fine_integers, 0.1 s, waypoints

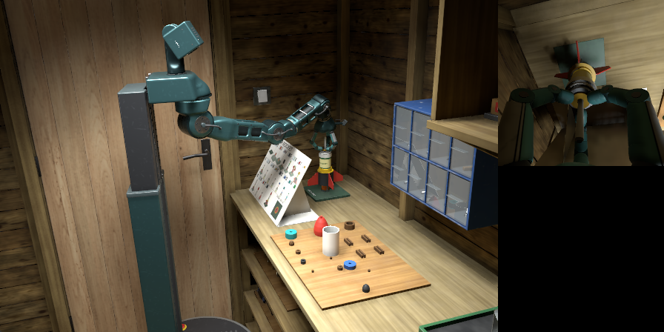R 636 333 1010, 1 3 -100, -50 -87 -3, 23, tips 0 -21 136, 17 10 136, -17 10 136. Base. Camera 139 -1608 1627, 7 94 -32, 99 -9 -5
63590,33344,101035,-30082,8025,-116,2322,0,-2073,13627,1673,966,13623,-1705,984,13622,0,0,0

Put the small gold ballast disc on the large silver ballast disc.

63596,33356,100977,-30175,8047,-88,832,0,-2023,13576,1624,866,13574,-1655,884,13573,-17,0,-6
